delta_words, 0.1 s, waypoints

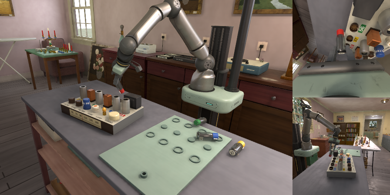R -147 300 968, -30 86 41, -35 30 -89, 29. Base. Camera 460, 1 37 93, 100 -2 0

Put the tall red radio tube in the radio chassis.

R left 32 down 1 away 12 tipnear 2 cw 2 tipleft 9 close 29 B500500500
